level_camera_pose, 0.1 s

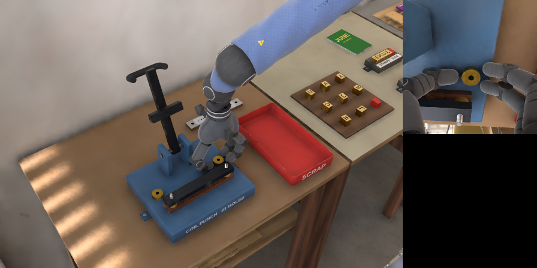R 36 937 826, 0 100 -1, 81 0 59, 34, tips 0 -29 159, 15 28 160, -15 28 160. Camera 1779, -1 71 71, 100 1 0
R509734457500600499581500559034t500500500i500500500m500500500

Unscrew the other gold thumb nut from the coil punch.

R509730457500600499581500559038t500499500i500503501m500502501
